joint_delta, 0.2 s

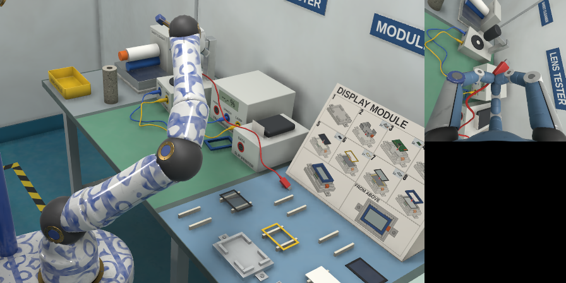R joints 45 55 126 89 119 -57 -108, 526 256 333, 50 73 -46, 84 -30 45, 1, tips 0 -10 133, 6 3 130, -8 6 133. Torso joints 299. Base. Camera -155 -933 847, 47 72 -52, 86 -51 6

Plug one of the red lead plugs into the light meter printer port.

R512458518550512486571499t500504497i497498498m506496495 B500500500
